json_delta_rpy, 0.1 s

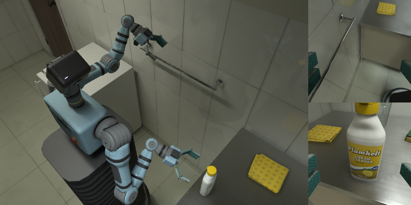R 257 -453 134, 30 -88 -35, -95 -32 -1, 120. L 548 22 410, 26 -72 -64, -94 -34 0, 120. Camera -202 -699 1182, 45 48 -75, 69 -72 -5

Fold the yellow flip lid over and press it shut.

{"right": {"position": {"x": -0.9, "y": 3.1, "z": 2.1}, "rotation": {"roll": -0.8, "pitch": 0.0, "yaw": 0.2}}, "left": {"position": {"x": 0.1, "y": 0.3, "z": -0.2}, "rotation": {"roll": -0.1, "pitch": 0.0, "yaw": -0.1}}}
